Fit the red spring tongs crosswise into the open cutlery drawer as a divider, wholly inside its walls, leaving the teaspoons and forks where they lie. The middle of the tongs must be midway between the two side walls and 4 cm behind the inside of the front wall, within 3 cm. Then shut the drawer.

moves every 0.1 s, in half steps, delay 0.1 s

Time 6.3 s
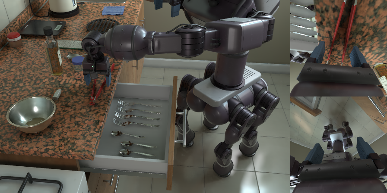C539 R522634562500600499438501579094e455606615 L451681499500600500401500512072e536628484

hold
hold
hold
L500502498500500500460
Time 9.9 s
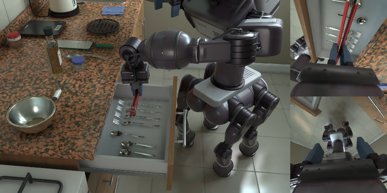C539 R522634562501600499438501579094e455606616 L494676475510599499401510512012e572618454

L564562464
L540566477
L521560489
L507546498
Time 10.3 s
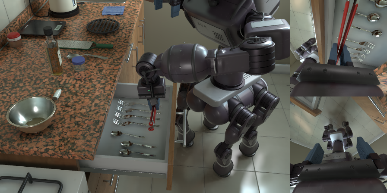C539 R522635562501600499438501579094e455606615 L507687467514599498402514513012e584622448

L502532500
L500516500
hold
hold
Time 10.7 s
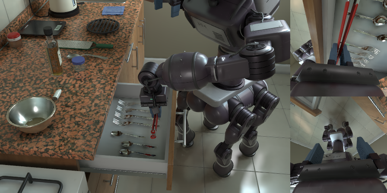C539 R522634562500600499438501579094e455606615 L509694466514599498402514513012e584626447

hold
L498522501e491504502
L496544501e485514503
L495558503
